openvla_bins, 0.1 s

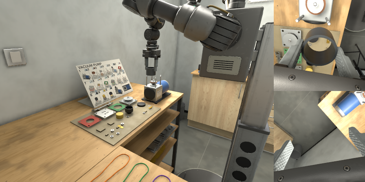R 376 -482 1080, 0 94 34, -91 13 -39, 110. L 92 -146 985, 0 94 33, 73 23 -65, 61. Base. Camera 444, 0 -94 -34

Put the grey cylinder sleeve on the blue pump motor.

128 128 128 128 128 128 255 134 129 144 128 128 128 128 128 128 128
